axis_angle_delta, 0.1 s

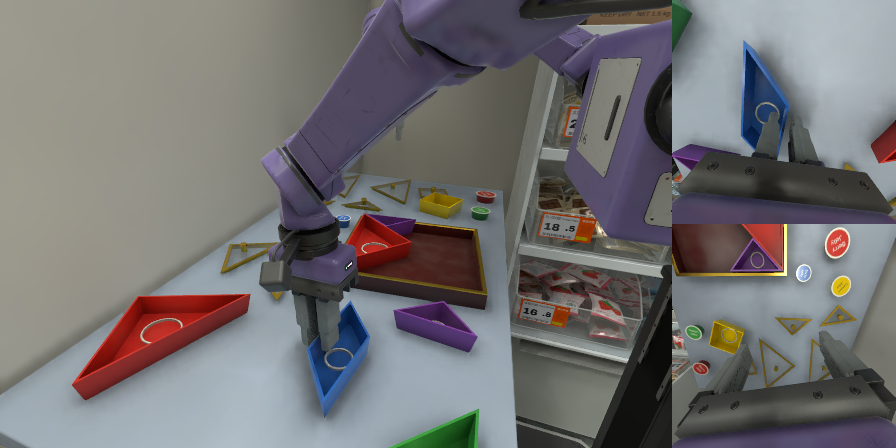R 521 -180 199, 0 0 -100, 96 27 0, 94. L 444 325 34, -9 1 -100, 99 -14 -9, 18. Base. Camera 293 675 355, 32 -86 -40, -93 -36 1

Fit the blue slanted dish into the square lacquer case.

right position: 0.0 0.0 0.0
left position: 0.0 0.0 -0.2; rotation: 0.05 -0.99 -0.11 0.1
base: 0.0 0.0 0.0
